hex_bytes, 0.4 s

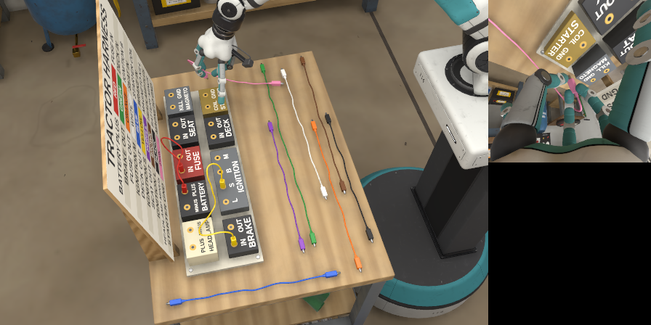R -151 1041 992, -35 94 0, -94 -35 1, 20, tips 0 -17 146, 112 -37 129, 12 15 147, -11 14 147, -112 -36 130. Base. Camera 1171, -4 84 55, 100 5 0

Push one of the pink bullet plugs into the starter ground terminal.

7FF7609D56528E0622F7D8008008008008008007F37F980180F80A7F1800800800800800800
